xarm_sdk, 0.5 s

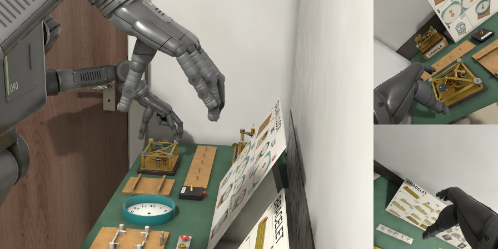R 428 -371 434, 0 0 -100, 100 0 0, 96, tips 15 -12 123, 21 106 124, 4 106 125, -13 107 122, -28 104 102. L 250 581 84, 4 -2 -100, -100 0 -4, 96, tips 15 12 123, 23 -104 125, 6 -106 125, -10 -40 66, -22 -39 60. Base. Camera 540 -1077 621, -12 95 -28, 99 13 2
right.set_servo_cartesian([428.1, -370.7, 434.4, -179.9, -0.1, 89.9])
right.set_gripper_position(850)
right.move_thumb(14.9, -12.1, 123.1)
right.move_index(21.1, 105.6, 124.2)
right.move_middle(3.9, 106.3, 125.3)
right.move_ring(-12.5, 106.7, 121.6)
right.move_little(-28.1, 104.4, 102.2)
left.set_servo_cartesian([249.8, 581.3, 84.2, -177.9, -1.3, -90.2])
left.set_gripper_position(850)
left.move_thumb(15.3, 11.5, 123.1)
left.move_index(23.4, -104.2, 124.8)
left.move_middle(6.3, -106.0, 125.2)
left.move_ring(-10.2, -40.4, 65.7)
left.move_little(-21.5, -38.6, 59.5)
base.move(0.0, 0.0, 0.0)

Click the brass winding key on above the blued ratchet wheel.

right.set_servo_cartesian([428.2, -370.7, 434.4, -179.9, -0.1, 89.9])
right.move_thumb(14.9, -12.0, 123.1)
left.set_servo_cartesian([263.5, 584.1, 108.0, -177.7, -1.9, -80.9])
left.set_gripper_position(531)
left.move_thumb(15.4, -14.1, 124.4)
left.move_index(23.2, -85.2, 125.7)
left.move_middle(6.2, -83.6, 125.3)
left.move_ring(-10.3, -40.3, 65.2)
left.move_little(-20.9, -38.7, 58.8)
